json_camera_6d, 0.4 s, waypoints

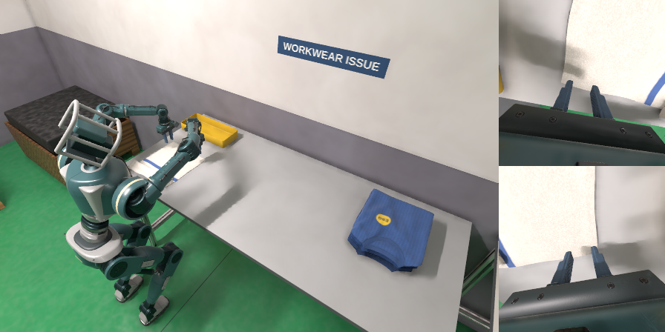R -312 -73 1703, -1 77 64, 58 -52 63, 35. L -510 -168 1812, 0 75 66, -57 54 -61, 34. Base. Camera 1923, 0 -75 -66
{"right": {"position": [-0.312, -0.073, 1.703], "rotation": [-0.812, -0.381, 0.441, 0.583, -0.517, 0.626], "gripper": 0.035}, "left": {"position": [-0.510, -0.168, 1.812], "rotation": [0.819, 0.378, -0.432, -0.574, 0.543, -0.612], "gripper": 0.034}, "base": [0.000, 0.000, 0.000]}

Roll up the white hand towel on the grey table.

{"right": {"position": [-0.311, -0.037, 1.725], "rotation": [-0.812, -0.381, 0.442, 0.583, -0.517, 0.626], "gripper": 0.030}, "left": {"position": [-0.509, -0.139, 1.841], "rotation": [0.819, 0.378, -0.432, -0.574, 0.544, -0.612], "gripper": 0.029}, "base": [0.000, 0.000, 0.000]}
